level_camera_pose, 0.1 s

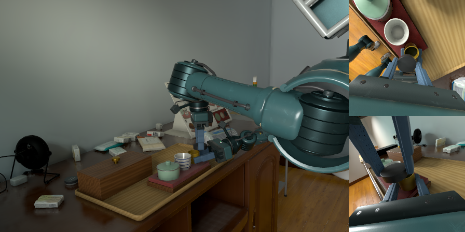R 56 390 1031, -95 18 -27, -27 0 96, 41. L 74 338 1023, 0 100 -1, -6 1 100, 47. Base. Camera 438, -1 22 97, 100 4 0
R514598508405518473473500596041 L519584506500600499494501600047 B500500500

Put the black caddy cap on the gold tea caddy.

R514598508405518473473500596031 L518585506500600499489501599036
